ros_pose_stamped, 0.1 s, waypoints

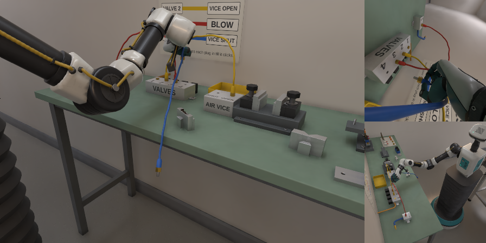R 707 -353 1030, 87 -24 -44, 28 96 4, 2, tips 18 34 106, 18 57 109, 7 45 62, -10 43 56, -22 42 51. Base. Camera -199 -662 1181, 86 30 -41, 33 -94 0
pose: {position: {x: 0.7071, y: -0.3533, z: 1.0301}, orientation: {x: 0.129, y: 0.837, z: -0.059, w: 0.528}}
gripper: {position: 0.0017}
thumb: {thumb_x: 0.0182, thumb_y: 0.0344, thumb_z: 0.1064}
index: {index_x: 0.0184, index_y: 0.0568, index_z: 0.1087}
middle: {middle_x: 0.0068, middle_y: 0.0455, middle_z: 0.0622}
ring: {ring_x: -0.0102, ring_y: 0.0431, ring_z: 0.0558}
little: {little_x: -0.0221, little_y: 0.0423, little_z: 0.0507}
base: {forward: 0.0000, left: 0.0000, turn_left: 0.000}

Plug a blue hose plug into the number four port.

pose: {position: {x: 0.7176, y: -0.3558, z: 1.0188}, orientation: {x: 0.127, y: 0.836, z: -0.062, w: 0.530}}
gripper: {position: 0.0000}
thumb: {thumb_x: 0.0207, thumb_y: 0.0553, thumb_z: 0.0934}
index: {index_x: 0.0232, index_y: 0.0360, index_z: 0.0936}
middle: {middle_x: 0.0068, middle_y: 0.0447, middle_z: 0.0624}
ring: {ring_x: -0.0097, ring_y: 0.0419, ring_z: 0.0559}
little: {little_x: -0.0217, little_y: 0.0423, little_z: 0.0506}
base: {forward: 0.0001, left: 0.0000, turn_left: -0.001}
